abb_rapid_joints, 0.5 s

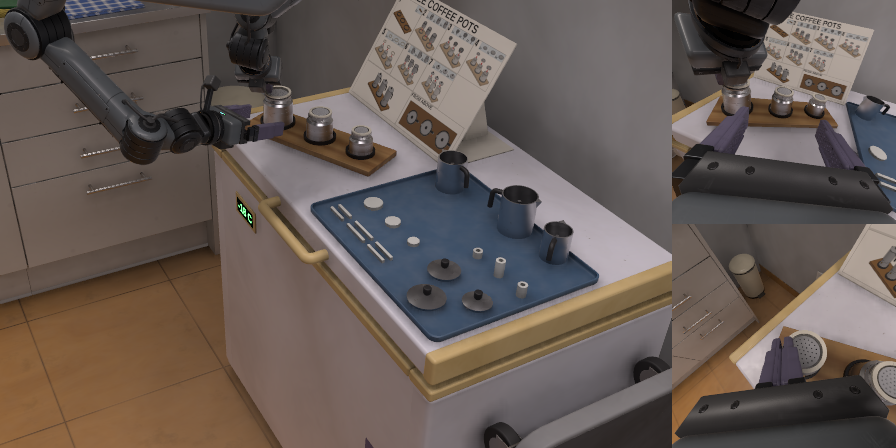R joints 69 -7 -127 83 -46 -62 -13, 446 72 110, 71 8 -70, 14 -99 3, 4. L joints 11 31 -109 95 71 -6 -153, 264 21 120, 84 -49 -23, -51 -86 0, 94. Torso joints 614. Base. Camera -1231 -519 951, 80 20 -57, 26 -97 3
T_ROB_R: MoveAbsJ [69.1,-6.9,-127.3,82.9,-45.6,-61.5,-12.7], vmax, fine, tool0;
T_ROB_R: g_MoveTo 3.8;
T_ROB_L: MoveAbsJ [11.3,30.6,-109.4,94.7,71.3,-6.1,-152.6], vmax, fine, tool0;
T_ROB_L: g_MoveTo 94.0;
Set_torso [613.6];
Set_base [0.0,0.0,0.0];

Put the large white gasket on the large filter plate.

T_ROB_R: MoveAbsJ [69.1,-6.5,-126.5,83.7,-46.7,-62.1,-12.4], vmax, fine, tool0;
T_ROB_R: g_MoveTo 18.8;
